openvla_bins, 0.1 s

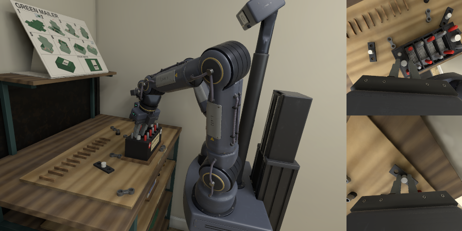R -189 35 1242, -10 95 28, 77 -11 63, 17. L -141 72 819, -34 80 48, 67 -15 72, 24. Base. Camera 449, 10 -95 -29

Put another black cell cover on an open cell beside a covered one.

133 123 111 128 130 129 20 123 126 124 125 133 128 55 128 128 128
